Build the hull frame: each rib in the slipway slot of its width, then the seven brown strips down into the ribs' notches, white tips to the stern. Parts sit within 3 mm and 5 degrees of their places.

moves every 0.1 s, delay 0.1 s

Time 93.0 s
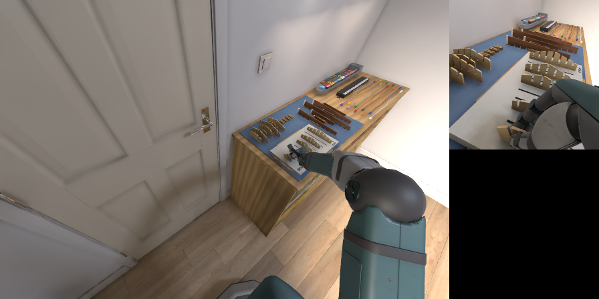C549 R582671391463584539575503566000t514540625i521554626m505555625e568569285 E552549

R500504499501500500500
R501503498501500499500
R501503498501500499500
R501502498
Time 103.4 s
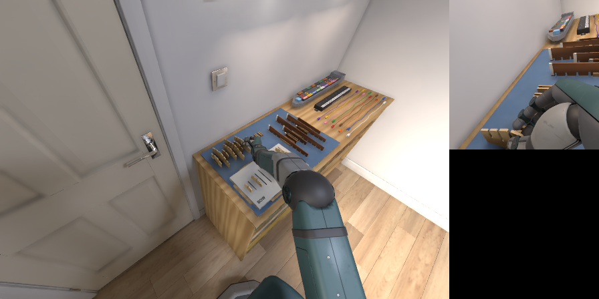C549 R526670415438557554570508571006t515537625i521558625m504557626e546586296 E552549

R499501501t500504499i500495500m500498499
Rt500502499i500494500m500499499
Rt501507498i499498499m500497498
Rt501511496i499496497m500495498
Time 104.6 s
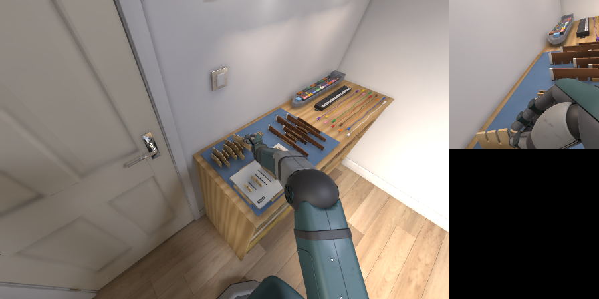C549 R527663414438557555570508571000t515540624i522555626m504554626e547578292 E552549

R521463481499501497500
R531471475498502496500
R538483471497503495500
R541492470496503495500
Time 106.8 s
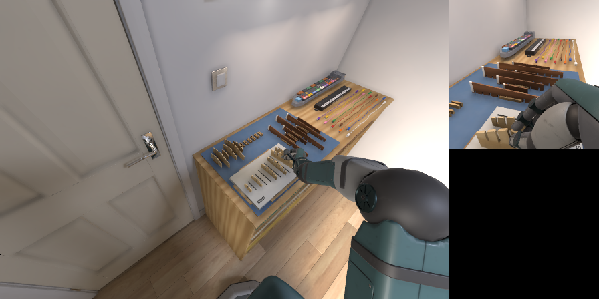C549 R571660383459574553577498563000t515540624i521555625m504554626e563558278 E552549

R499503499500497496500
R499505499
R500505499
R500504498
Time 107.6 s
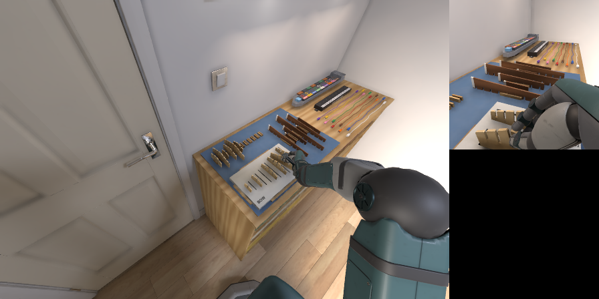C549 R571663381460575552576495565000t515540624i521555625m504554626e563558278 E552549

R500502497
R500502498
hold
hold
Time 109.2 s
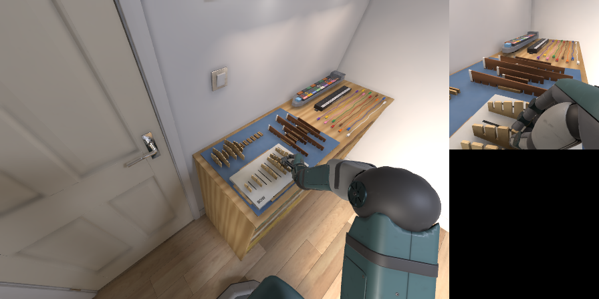C549 R572668381461576552575494566000t514540624i521555625m504554626e564562281 E552549

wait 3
Rt500504499i500497499m500498499
R500499500t501500500i500499500m500499500
Rt500498500i500502500m500502500
R501498500t500497500i500504500m500504500
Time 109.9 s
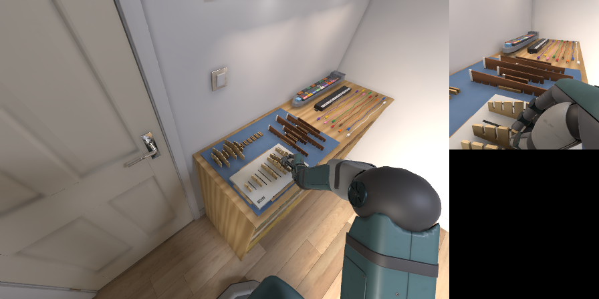C549 R572668381461576552575495566001t514539625i521555625m503554626e564562281 E552549

R501495499
R501490499
R500483498i500499500
R496478499500500501500t501496499i500502500m500504499
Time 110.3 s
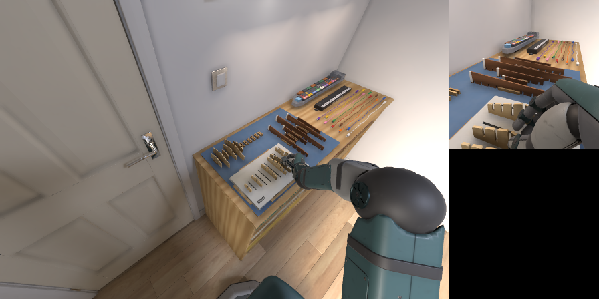C549 R572666381461576551575495566007t514536625i521558625m503558626e564560280 E552549

R482481506499499503500i500503500
R465489515499498506500t501497500
R453497523499497507500m501501500
R448501526499496507500
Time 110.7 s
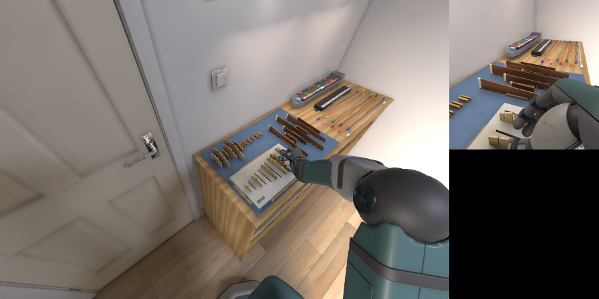C549 R565659383457575550575498567013t515533624i521561625m503562625e560557277 E552549

R447502527499496508500
R447502527499497508500
R450504526500497507500
R455505524500497506500
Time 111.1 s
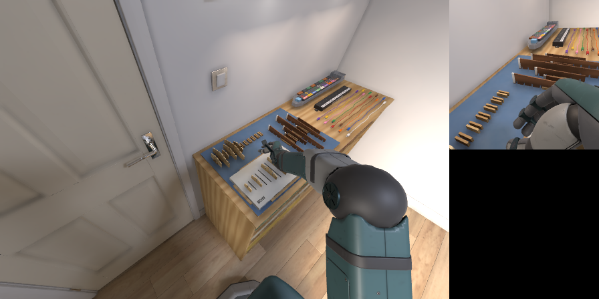C549 R541660395445570546570508571014t515532625i521561625m504562625e551565284 E552549

R464507521500498504500
R473509518500498503500
R483509514
R491507509
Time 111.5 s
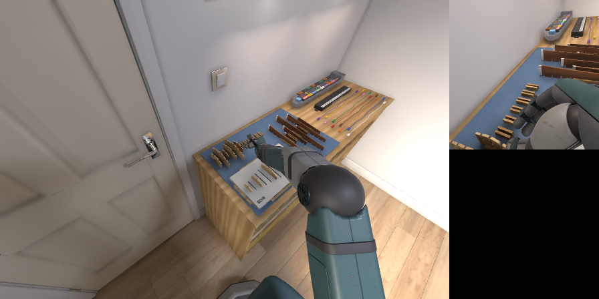C549 R527663403440567544568512573014t515532625i521561625m504562625e546572289 E552549

R496503504
R499501501
hold
hold
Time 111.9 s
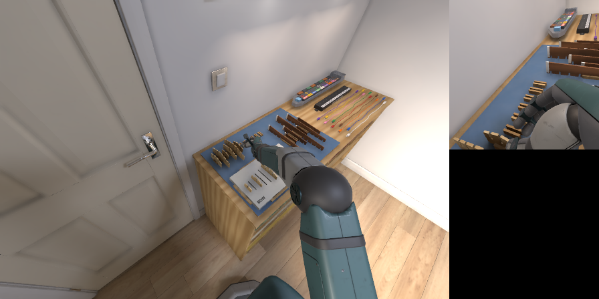C549 R525664405440567544567513573014t515532625i521561625m504562625e545574290 E552549

hold
hold
R501499500
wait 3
R499503502500500500500
R497507505
R494512508500500501500
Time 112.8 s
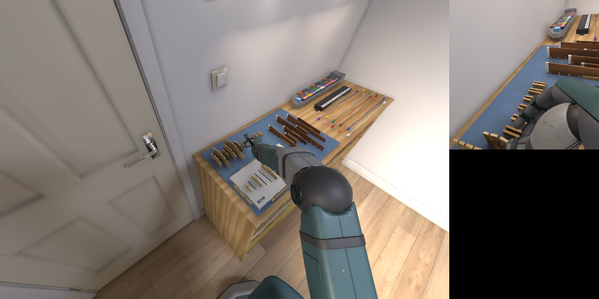C549 R525665406440567544567513573014t515532625i521561625m504562625e545575291 E552549

R493514510
R494513510
R495511508500499500500
R496508506
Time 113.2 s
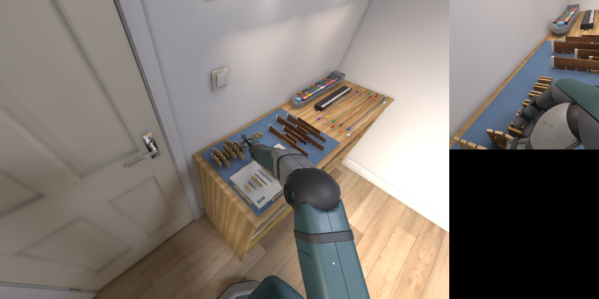C549 R522670409439566544567513573014t515532625i521561625m504562625e544580293 E552549

R497505504t500506500i500496500m500495500
hold
R499501500t500506500m500495500
R498500499t500506500i500496500m500495500
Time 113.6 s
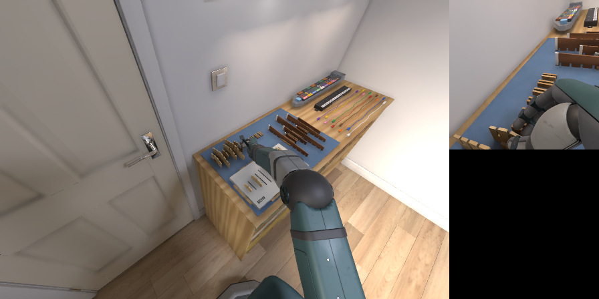C549 R521672411439566543566513574007t515536625i521559625m504558625e544584295 E552549

Rt500500499i500496500m500495500
R499500500i500496500m500495500
Rt500505498i500500499m500499499
Rt501512498i499498499
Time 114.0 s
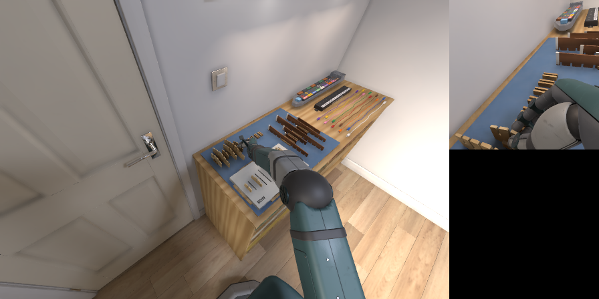C549 R520672411439566543566513574002t515536625i521554625m504553626e543584295 E552549

Rt501514497i499498499m500500499
Rt501510498i500496499m500498499
R500496500i500494498m500497498
R501491500t500508497m500496498
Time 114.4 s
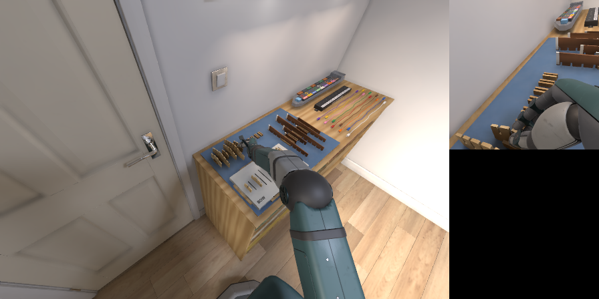C549 R520672411439566543566513574000t515541625i521556625m504556626e543584295 E552549

R502482497
R505475494
R510465491500501499500
R517461488
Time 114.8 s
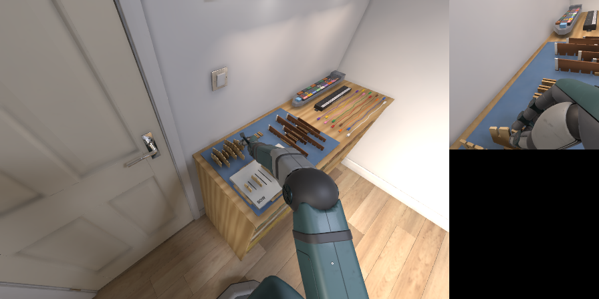C549 R522664409439566543567513574000t515541624i521556625m504555625e545576291 E552549

R532467488499502497500
R545478491498503495500
R553489494497503494500
R556496495498503494500
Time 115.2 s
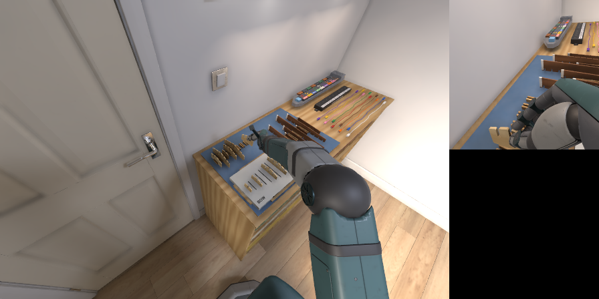C549 R536652405444570544570511571000t515541624i521556625m504555625e551566286 E552549

R557499495498503494500
R558499496498503494500
R558499497498503494500
R558499496498503494500
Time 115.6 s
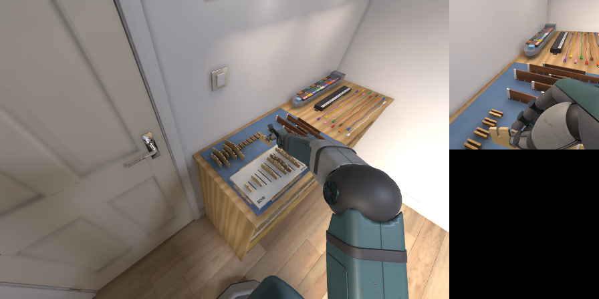C549 R557652404452575545573507568000t515541624i521556625m504555625e557565285 E552549

R558499496497503494500
R557499496498503494500
R551500496498503494500
R542500497499502495500
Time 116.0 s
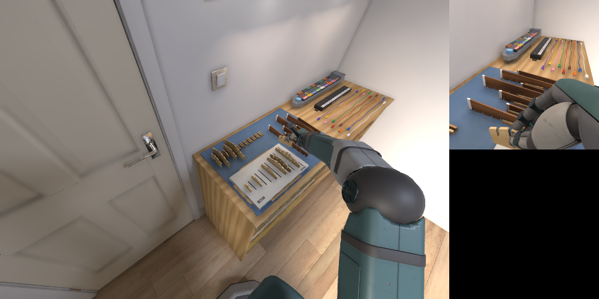C549 R580652403461580544577502564000t515541624i521556625m504555625e566566284 E552549

R531499498499502497500
R522499498499501498500
R512499499
R504500499500500499500
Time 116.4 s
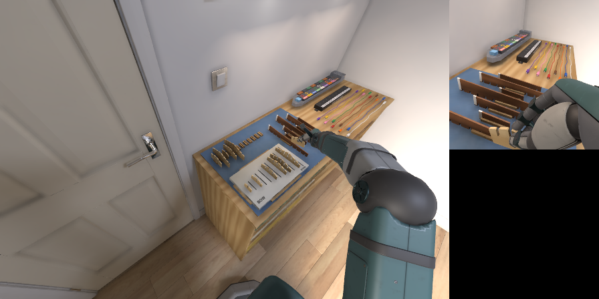C549 R594652402466583544578499562000t515541624i521556625m504555625e571568284 E552549

hold
hold
B499500500
B493500500
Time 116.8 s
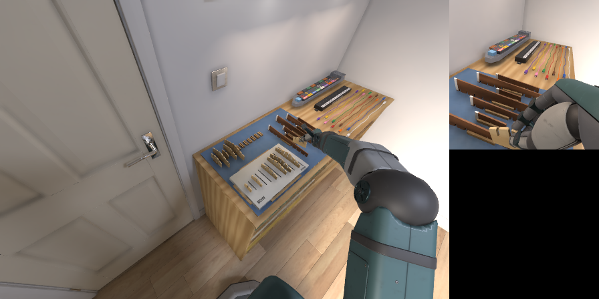C549 R595652402466583544578499562000t515541624i521556625m504555625e571568284 E552549

B482500500
R499499499 B469500501
B456500502
B446500503
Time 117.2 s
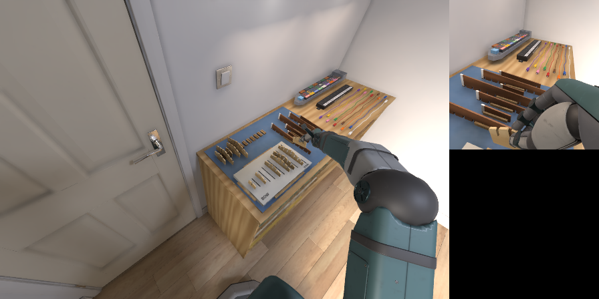C549 R595652402466583544578499562000t515541624i521556625m504555625e571568284 E552549

B439500503
B434500503
B432500503
B434500503
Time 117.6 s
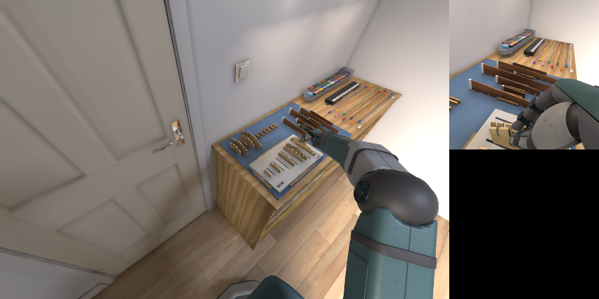C549 R595652402466583544578499562000t515541624i521556625m504555625e574568286 E552549

B439500503
B445500503
B455500502
B467500502
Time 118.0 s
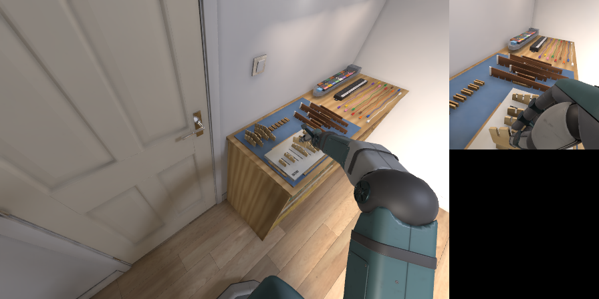C549 R595652402466583544578499562000t515541624i521556625m504555625e574568286 E552549

B480500501
hold
hold
hold
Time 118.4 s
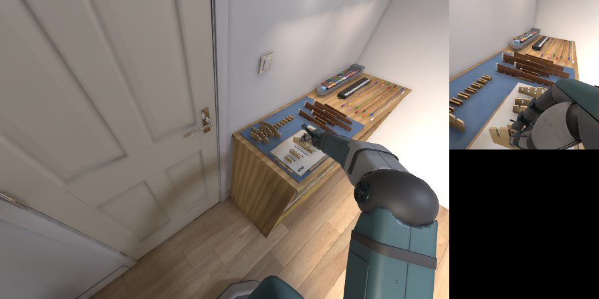C549 R595652402466583544578499562000t515541624i521556625m504555625e572568284 E552549

Rt500507498
hold
hold
R502505500499499499500
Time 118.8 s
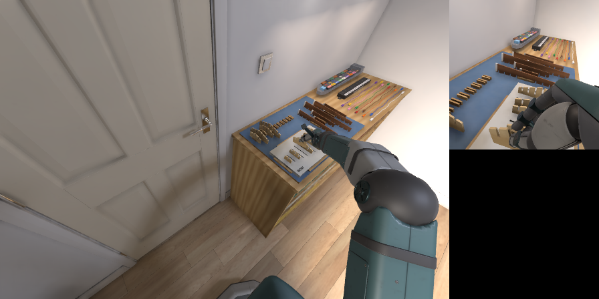C549 R595652402466583544578499562000t515540625i521556625m504555625e571568284 E552549

R503510499
R504517499498499498500
R505520500498498498500
R504519500498498498500
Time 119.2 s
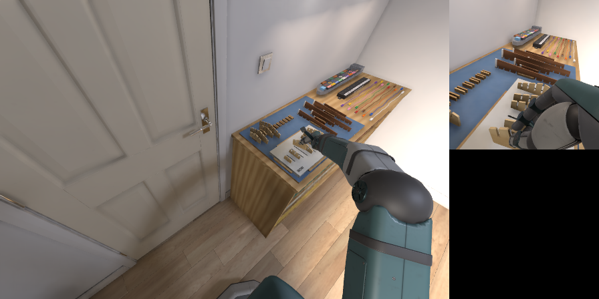C549 R596658402468585541577498564000t515540625i521555625m504555625e572571286 E552549

R503516499498499498500
R502511499499499499500
R501508500
R500506500
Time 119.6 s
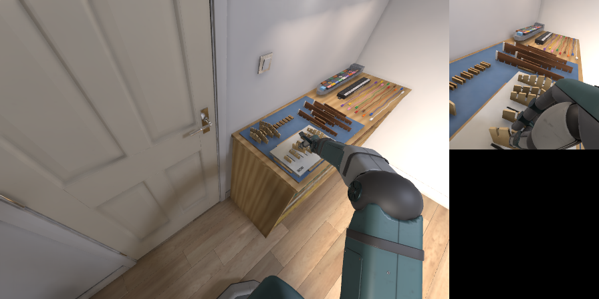C549 R597663402468586539576498565000t515540625i521555625m504555625e573574288 E552549

R500505499
R500503497
R501502496
R500501496
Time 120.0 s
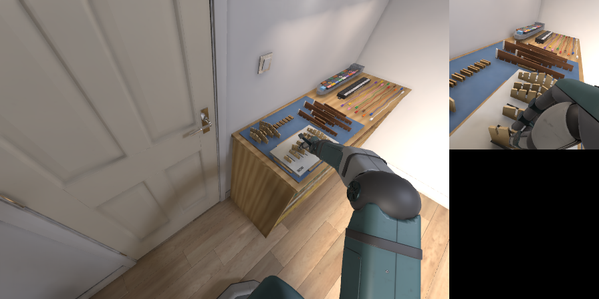C549 R597665401468586539576498565000t515540625i521555625m504555625e573574288 E552549

R500501497
R500501497
R500502497
R500501497
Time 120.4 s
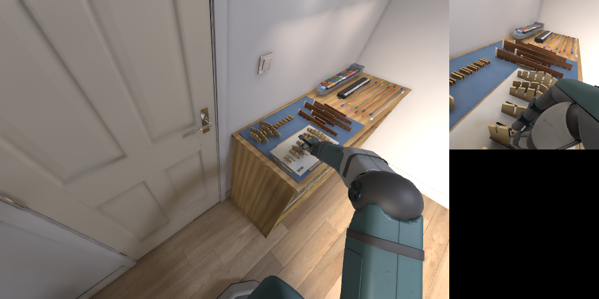C549 R597665400469586539576498565000t515540625i521555625m504555625e573574287 E552549

hold
hold
R500500500
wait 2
R499500500
hold
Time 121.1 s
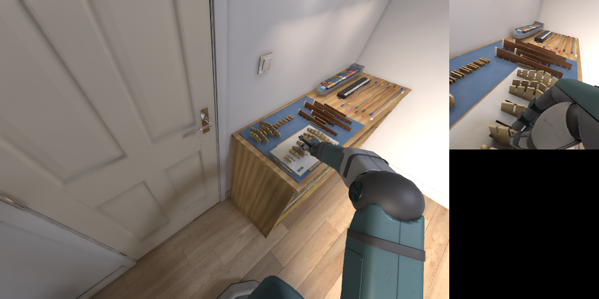C549 R597666399469586539576498565000t515540625i521555625m504555625e573574287 E552549

hold
hold
R499503504
R498505507
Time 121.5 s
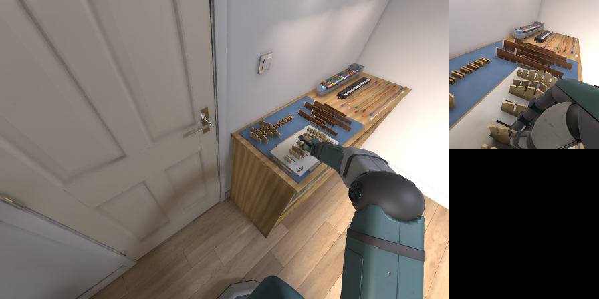C549 R597666400469586539576498565000t515540625i521555625m504555625e573574288 E552549

R499505506
R502504502
R503505499
R504507498
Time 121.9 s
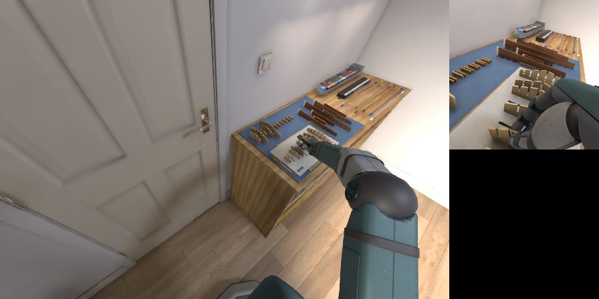C549 R597667402468586539576498565000t515540625i521555625m504555625e574576289 E552549

R504508497499500500500
R504507497
hold
R501502499
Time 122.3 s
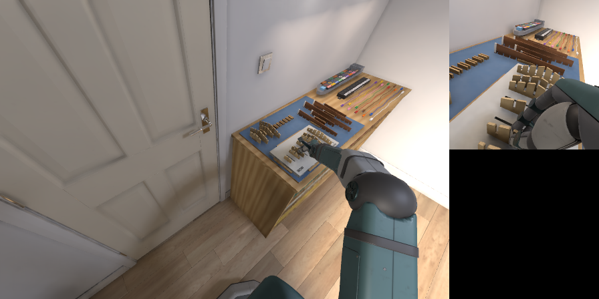C549 R598670400469587539576498565000t515540625i521555625m504555625e574577289 E552549

hold
R501501500
Rt501506498i500496498m500498499
Rt500502500i500499500m500499500
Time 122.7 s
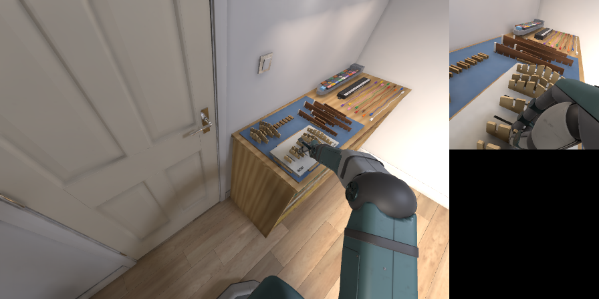C549 R599670400469587539576498565000t515540625i521555625m504555625e574577289 E552549

R500500500t500499500i500501500m500501500
R500499500t500497500i500503500m500504500
R500498500i500503500
R501495499
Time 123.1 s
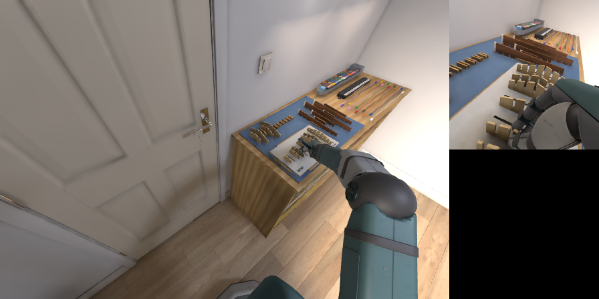C549 R599670400469587538576499565005t515537625i521557625m504558625e574577289 E552549

R501490498500500499500t500497500i500500501m500499500
R502481497t500498499m500499500
R499474497500500500500t500496499i500503500m500503500
R483476501500500503500
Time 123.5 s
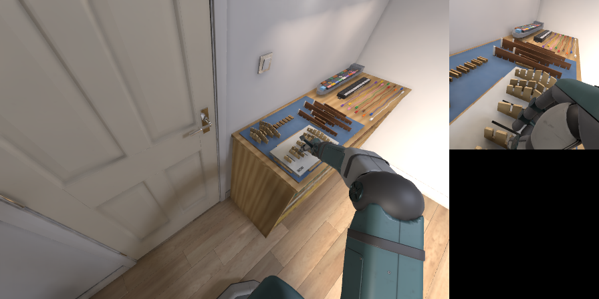C549 R599663399469587539576498565008t515535624i521558626m504558625e574573286 E552549

R464483507501499505500
R449492513501499507500
R443498515501499508500
R440501516502498508500
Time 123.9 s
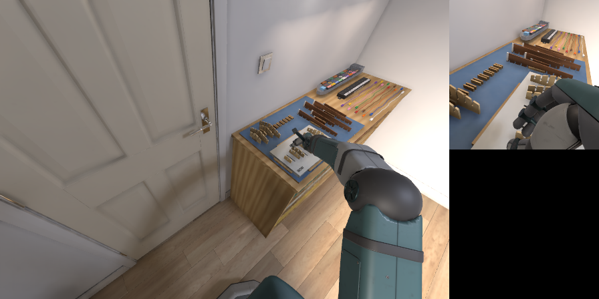C549 R580659403461583539575504566014t515533624i521561625m504561625e567571287 E552549

R440502517502498508500
R442502519502498508500
R446502521502499507500
R455504522502498506500
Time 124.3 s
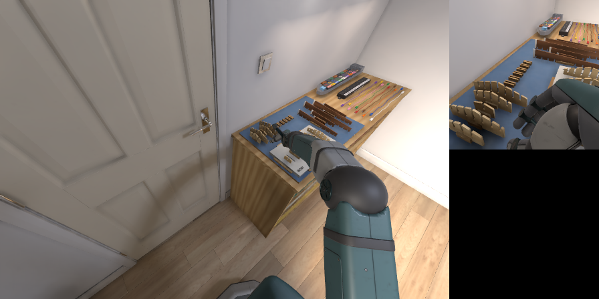C549 R557659411452578540573510568014t515533624i521561625m504561625e558575291 E552549

R466504523
R478504519500499502500
R486502514500499501500
R494500508
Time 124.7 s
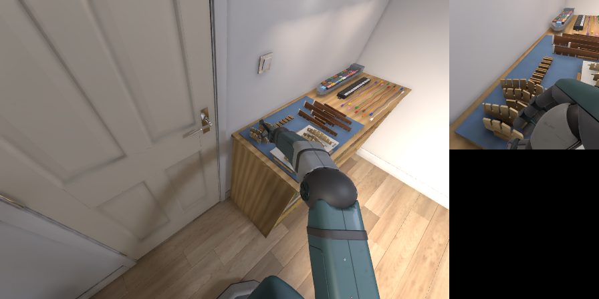C549 R547661418448576539571513569014t515533624i521561625m504561625e554582294 E552549

R498500503
hold
hold
B501500500
B509500500
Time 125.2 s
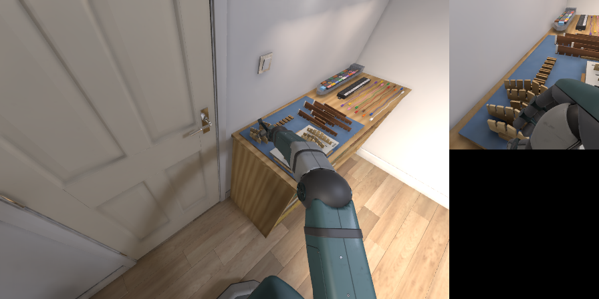C549 R545661419448576539571513570014t515533624i521561625m504561625e554584296 E552549

B523500499
B539500497
B551500495
B557500495
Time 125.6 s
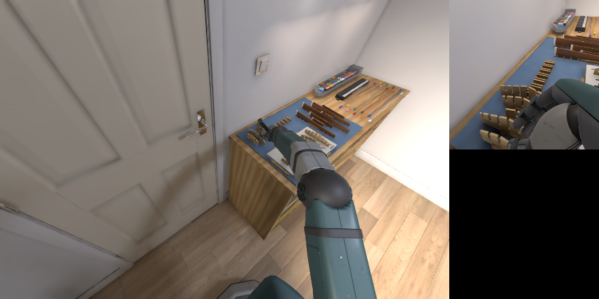C549 R546661419448576539571513570014t515532624i521561625m504561625e556584297 E552549

B558500495
B554500495
B544500496
B530500497
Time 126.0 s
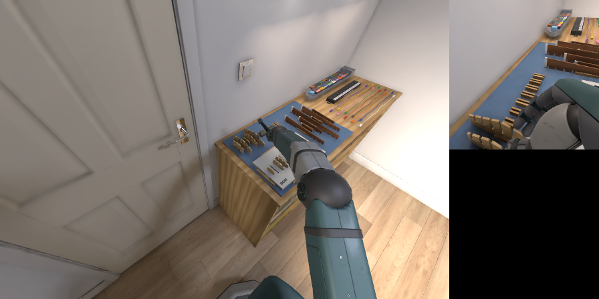C549 R545661419448576539571513570014t515533624i521561625m504561625e555584296 E552549

hold
hold
hold
hold
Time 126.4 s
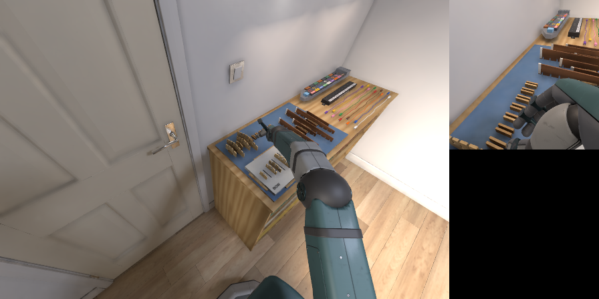C549 R545661419448576539571513570014t515532624i521561625m504561625e554584296 E552549

hold
hold
hold
R497500499
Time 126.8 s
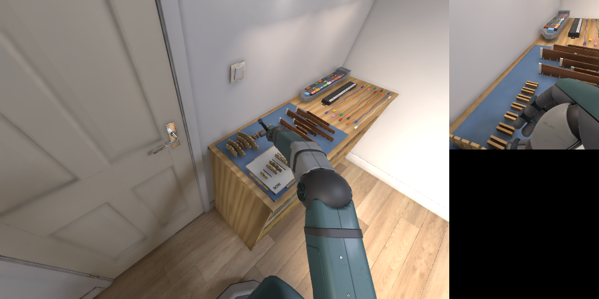C549 R545661419448576539571513570014t515532624i521561625m504561625e554584296 E552549

R494500498500499500500
R489499496
R486499496500499501500
R488500496500499501500
